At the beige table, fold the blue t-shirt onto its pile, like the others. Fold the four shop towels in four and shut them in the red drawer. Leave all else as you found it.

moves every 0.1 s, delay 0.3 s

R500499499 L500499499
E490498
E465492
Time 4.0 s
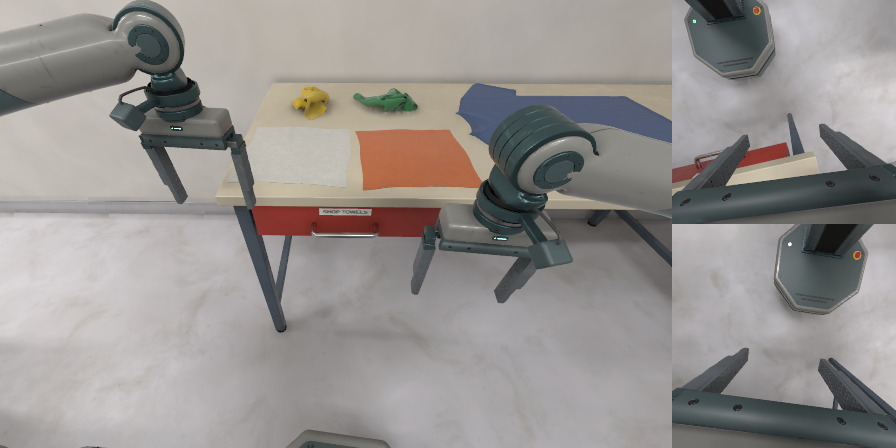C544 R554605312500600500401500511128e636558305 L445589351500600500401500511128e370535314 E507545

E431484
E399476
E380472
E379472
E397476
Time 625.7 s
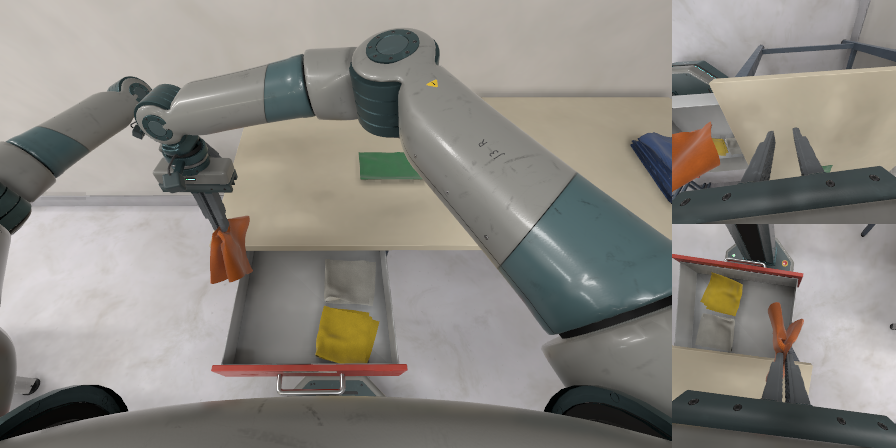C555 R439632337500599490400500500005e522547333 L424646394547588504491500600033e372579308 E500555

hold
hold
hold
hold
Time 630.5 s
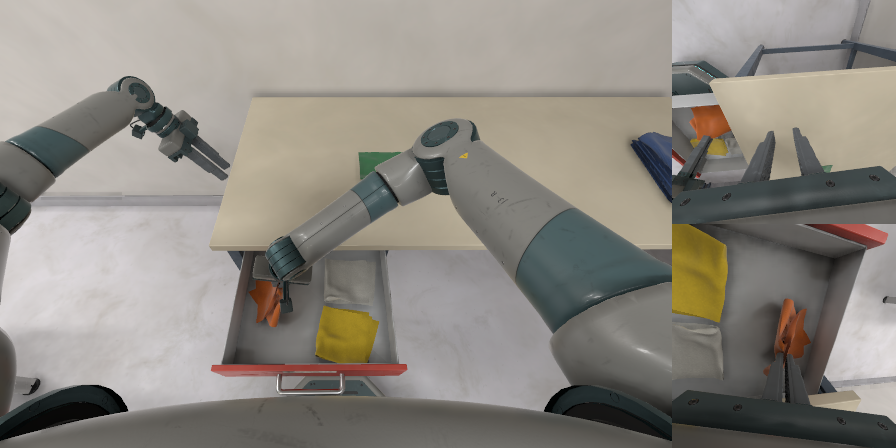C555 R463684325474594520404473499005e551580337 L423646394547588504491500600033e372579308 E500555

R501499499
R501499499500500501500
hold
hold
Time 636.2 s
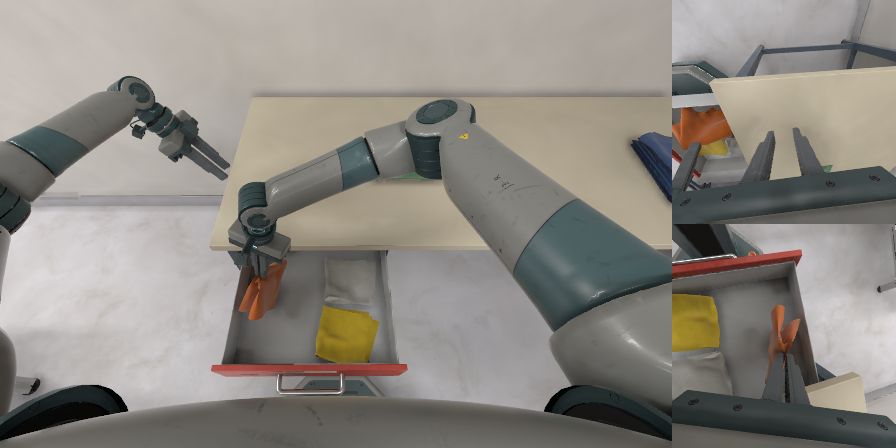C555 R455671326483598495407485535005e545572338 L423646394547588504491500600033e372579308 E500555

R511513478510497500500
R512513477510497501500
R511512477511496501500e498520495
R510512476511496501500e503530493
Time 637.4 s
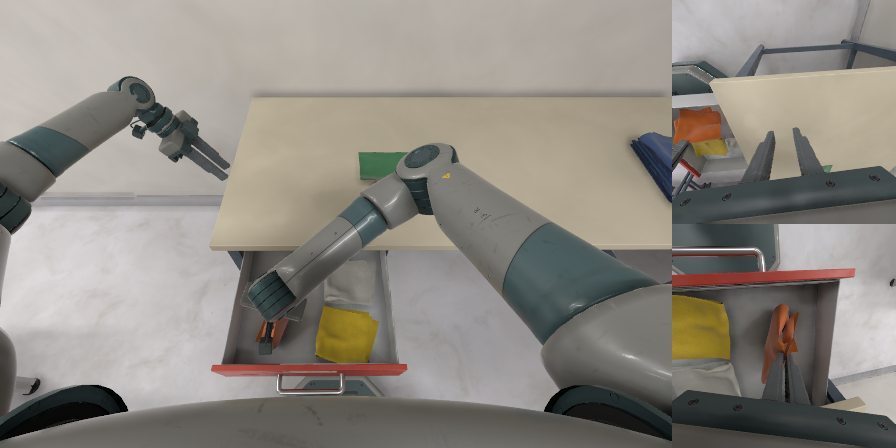C555 R464682306480595523405476518005e545590332 L423646394547588504491500600033e372579308 E500555

R505505473502493501500
R505504473501493501500
R505503475500492502500
R504503478499493501500
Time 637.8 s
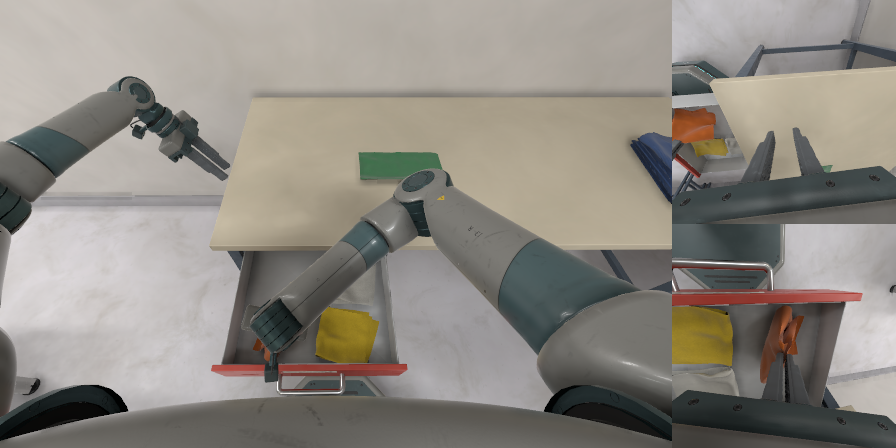C555 R465684298479594527404475511005e546600328 L423646394547588504491500600033e372579308 E500555

R504502482499494501500
R503502487499496501500
R502501492499497501500
R501500495e500497501
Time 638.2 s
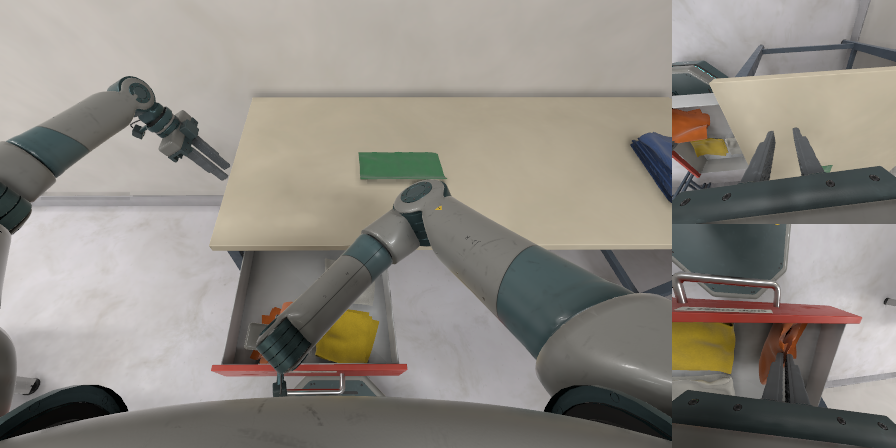C554 R466685291475593526404473504005e546604326 L423646394547588504491500600033e372579308 E500555

hold
hold
hold
hold
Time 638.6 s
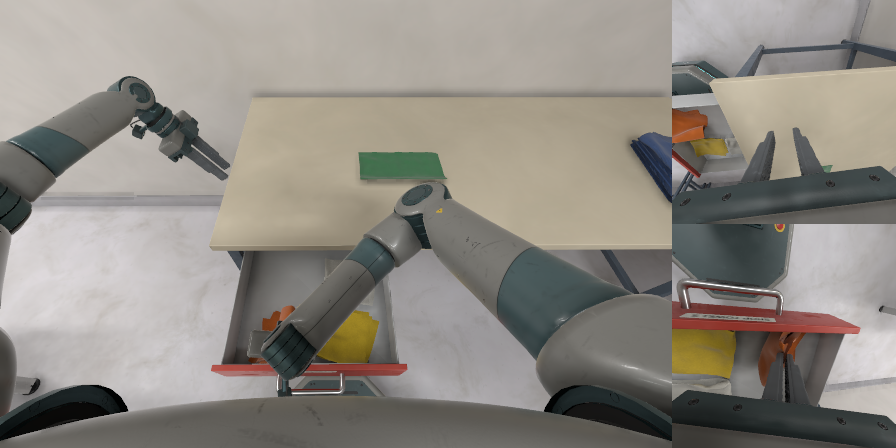C554 R467686288474593524404473500005e547605325 L423646394547588505491500600033e372579308 E500555

R504499499499499500500
R507498499499498500500
R511498500497496501500
R515498500496495501500
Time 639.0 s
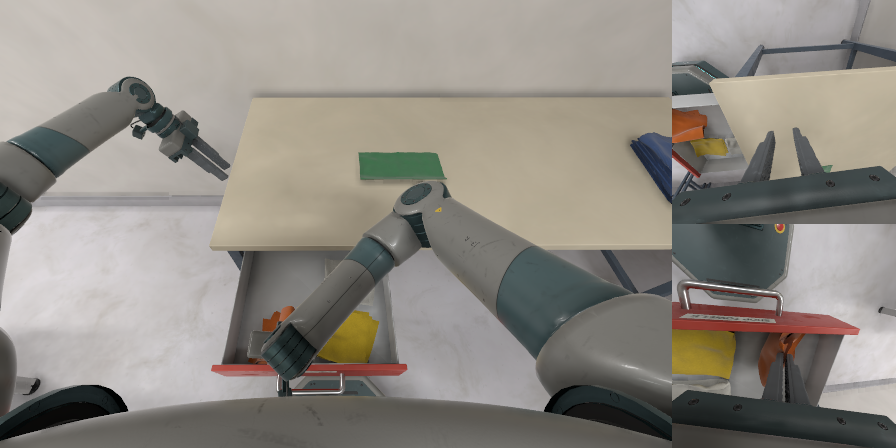C554 R467686287473593524404473500005e546604326 L423646394547588504491500600033e372579308 E500555

R518498500496494501500
R520498499496494501500e526488510
R520498499496493501500e525487509
R520499499496493501500e525487509
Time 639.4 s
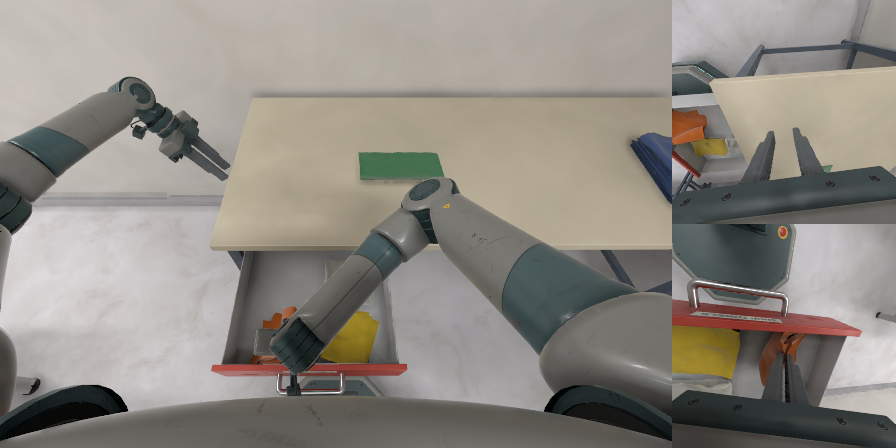C554 R470686288472594520404472497005e550603327 L423646394547588505491500600033e372579308 E500555

R520499499497494501500e525488508
R519499498497494501500
R517499499498495501500
R514499499498496501500
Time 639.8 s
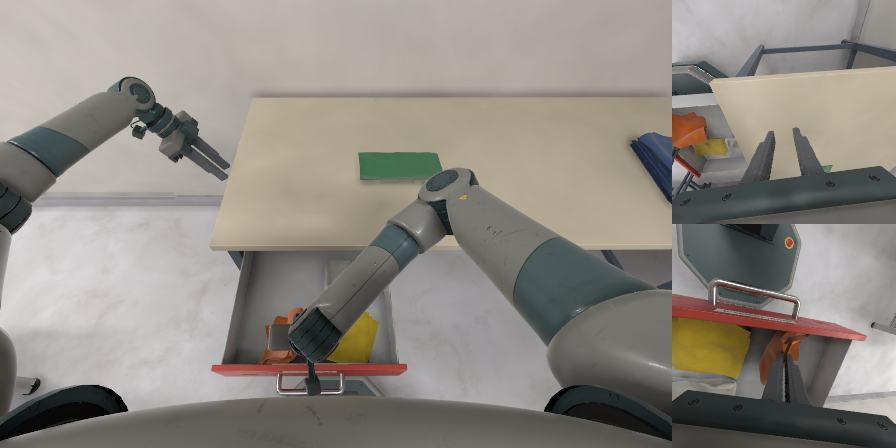C555 R475686288470594514405471491005e557600330 L423646394547588505491500600033e372579308 E500555

hold
hold
hold
hold
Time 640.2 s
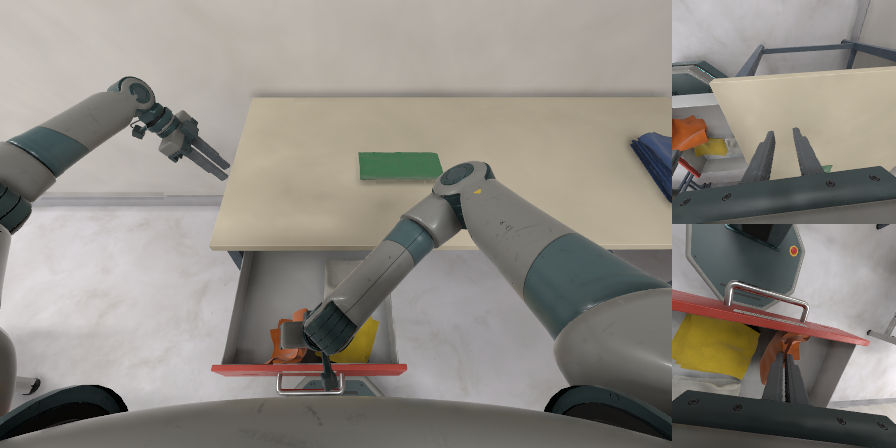C555 R480685287468594510406470487005e564597331 L423646394547588505491500600033e372579308 E500555

hold
R501494501500500499500 L501496498500500499500
R502488503499501498500 L502493496500499497500
R502478505498503496500e492479509 L502489493501499495500
R502470508497506494500e490472512 L503485491501498493500
R503460510496508493500e489462515 L504481488501497491500
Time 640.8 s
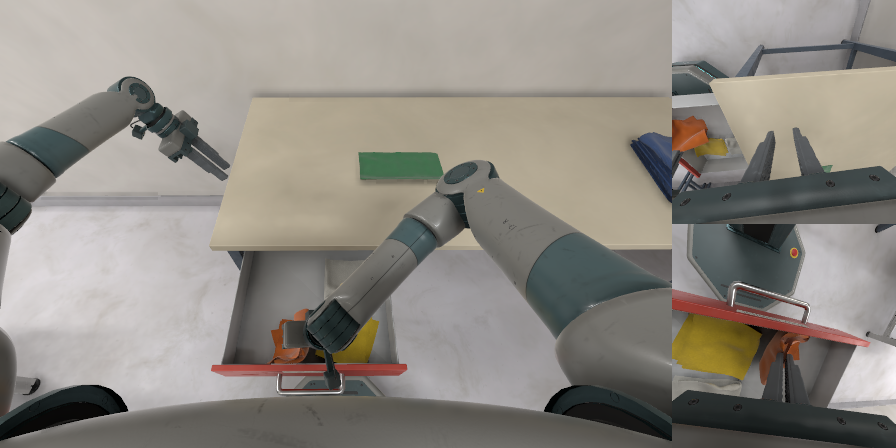C555 R481685287468594510406470487005e565597331 L423646394547588504491500600033e372579308 E500555

R504453513496509492500e491456516 L506479485501496489500
R507448514495511492500e497453516 L507478482501495488500
R509446515494512492500e501452514 L509478480502495487500
R511445515493513493500e507453512 L510479479502495487500
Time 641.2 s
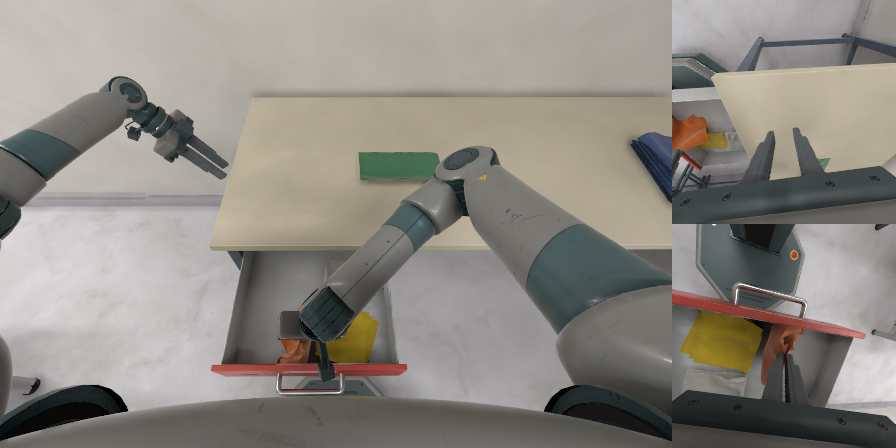C555 R481678290473596509404474492005e563590334 L424642392552585506489500599033e369579305 E500555

R513445515493513494500e512453510 L512480478502494486500
R514446516493513495500e517455508 L513481477502494486500
R515447517494513496500e520455506 L514482476503494486500
R516448519494514496500 L514483476503495487500
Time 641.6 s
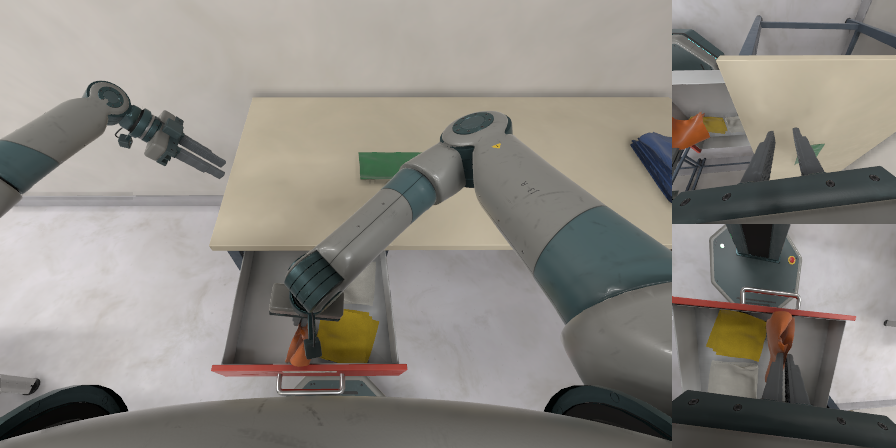C555 R483662295482598505402482506005e562575339 L426636387562578511483500599033e363580297 E500555

R516449521495514496500 L515484476503495487500
R516451524495513497500 L515485476503495488500
R516452527495513497500 L515486476503495488500
R516453530495513498500 L515486476503496488500
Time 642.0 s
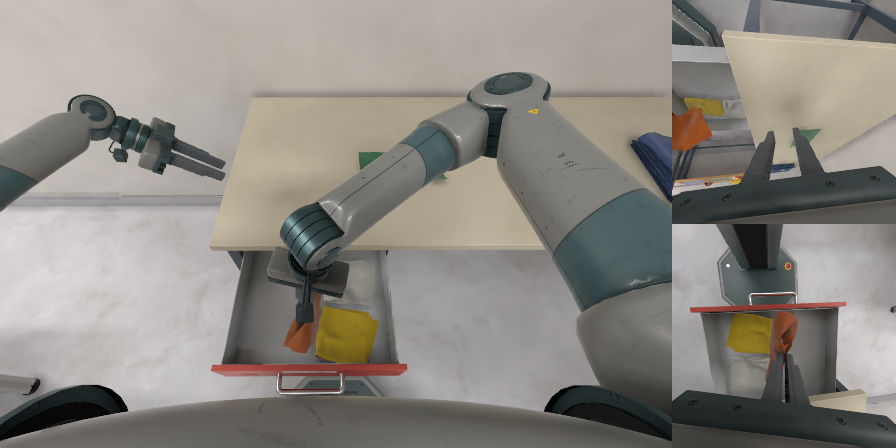C555 R488646300488599501403488520005e568562341 L430631380572568517477500597033e356581287 E500555

R516454532496513498500 L516487475503496488500
R516456534496513498500 L517487475503496488500
R517458536496513499500 L517488475503496489500
R517460538496513499500 L518487475504495489500
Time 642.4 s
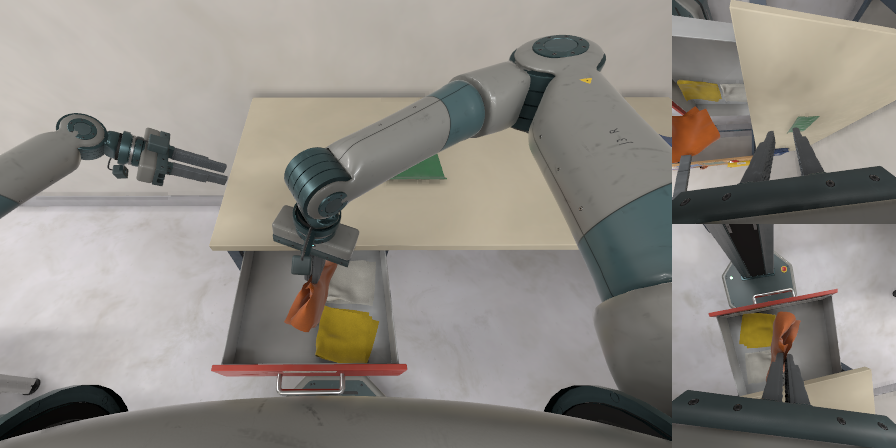C554 R492631309491600497406492534005e576550341 L434627373578558523472500596033e352582278 E500555

R517462539497513499500 L518487475504495489503
R517464541497513499500 L519487474504495488500
R517466542497514500500 L519487474505495488500
R517467544497514500500 L521487474505494487500e494503476
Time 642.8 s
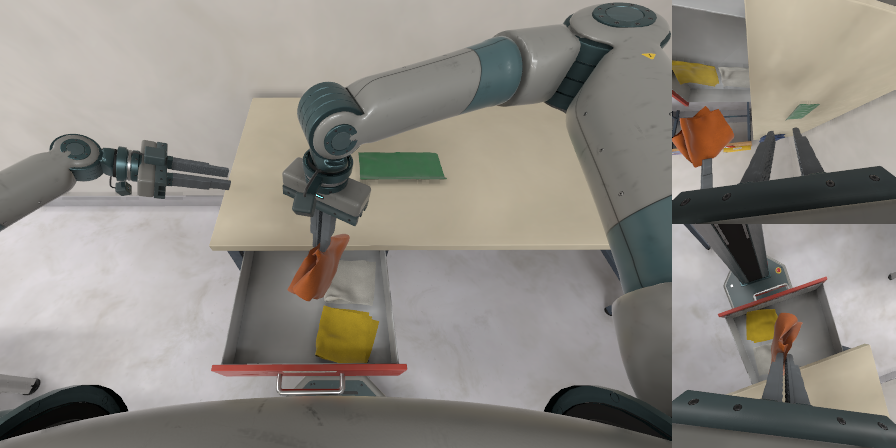C554 R497618320491599494412495547005e586542339 L439624366583547529467500595033e348582270 E500555

R518469546497515500500 L522488474505494488500
R517472548498514500500e512485494 L524488474505494488500
R517475550498514499500e507489496 L524489475505494489500
R515480551499514500500e504490497 L525489476505494489500
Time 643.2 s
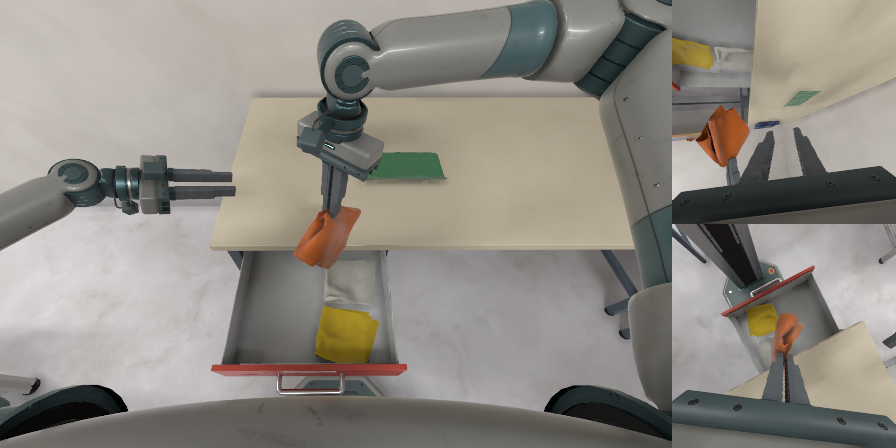C554 R502608333491599491420498560005e593537337 L444620359587535536462500593036e345583261 E500555

R513484551500514500500e500495499 L527490476505494490500e506527479
R512487552501513500500 L529491477505494490500e509533480
R512490552501513500500 L531492478505494491500e511536481
R510492549501511500500 L529492480504494492500e512532486
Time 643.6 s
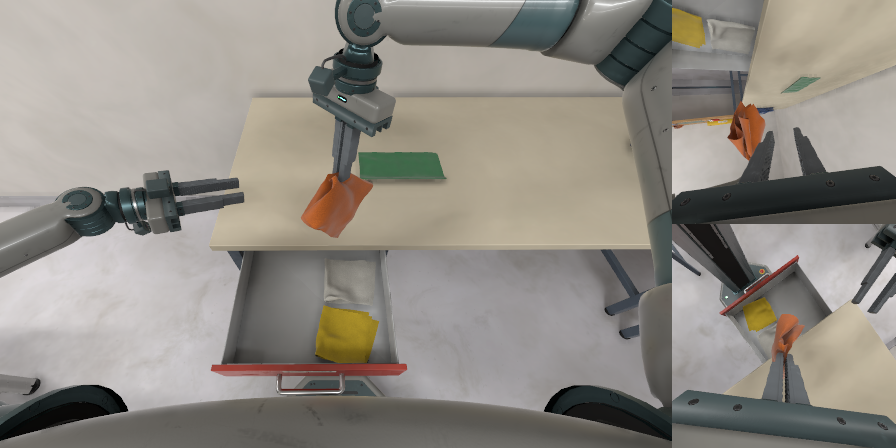C554 R506600348490599490430500571005e596533336 L451617351587523543456500590036e344584254 E500555

R509495544501510500500 L527493483504495494500
R507496536501508500500 L522495487503496495500
R505498526501506500500 L517496490502497497500
R503498516 L511497493
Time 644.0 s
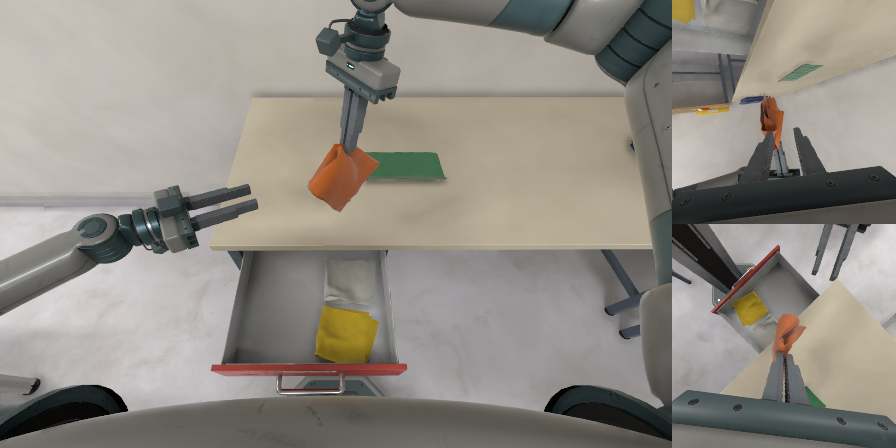C554 R509596364489599491440500580004e595532336 L460614345586512549450500587036e347594248 E500555

hold
hold
L502499498
hold
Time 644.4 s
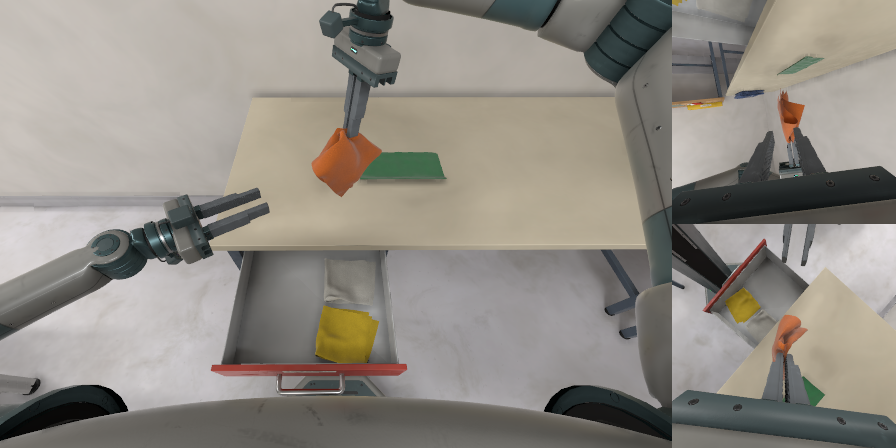C554 R511596374488599492446500584004e593532336 L466613342585507553447500585036e349598247 E500555

hold
hold
hold
hold
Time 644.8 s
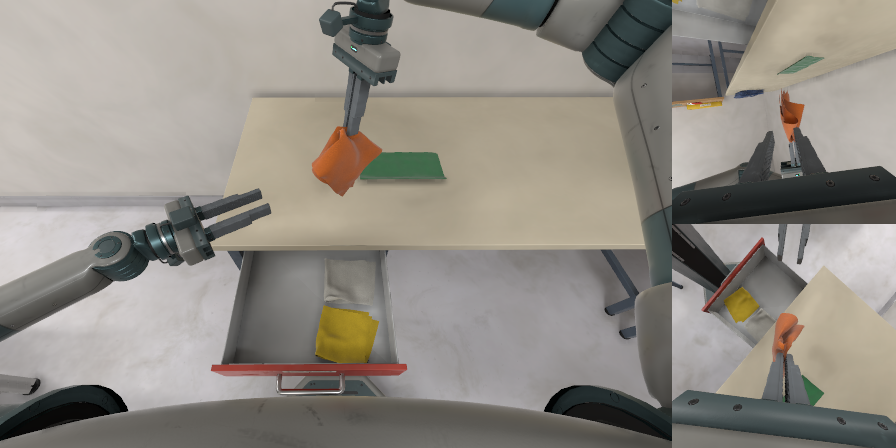C554 R511596375488599493446500584004e592532336 L466613341584507553447500585036e349598247 E500555

L502499499
hold
hold
hold
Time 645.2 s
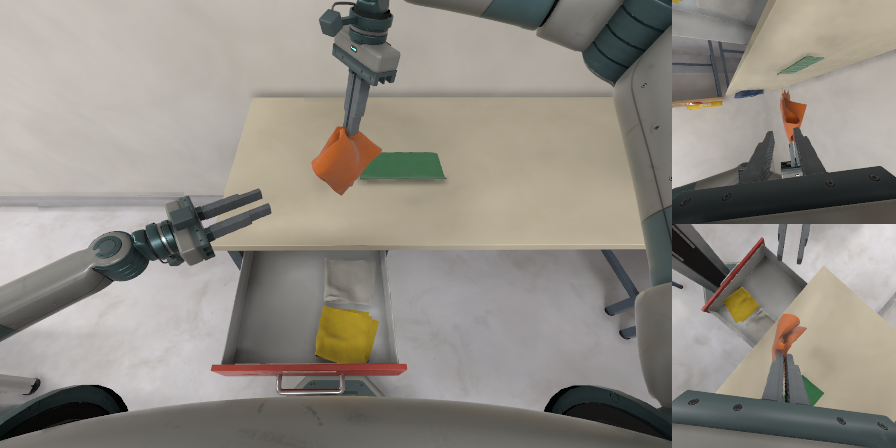C554 R511596375488599493446500584004e592532336 L466613341585507553447500585036e349598247 E500555

L501499499
hold
hold
hold
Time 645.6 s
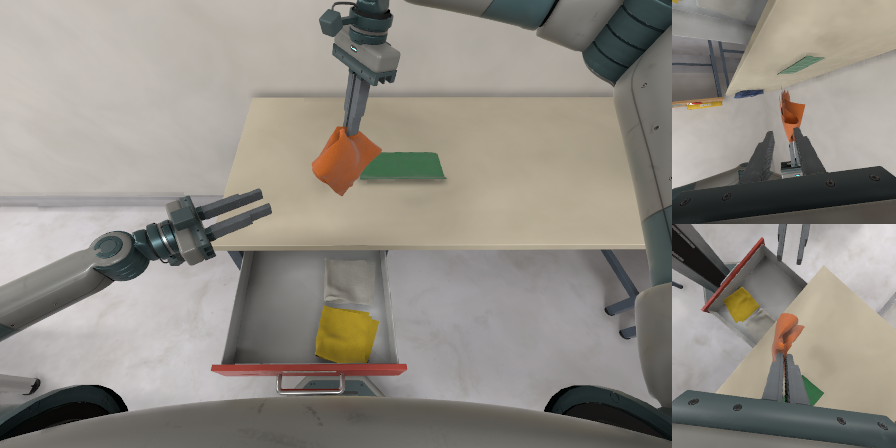C554 R511596375488599493446500584004e592532336 L467613342584507553447500585036e349598247 E500555

hold
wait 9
R502499499500498500500 L502501501501502499500
R502499499500496500500 L502503503502504498500
R502500499500492500500 L504506508503507497500
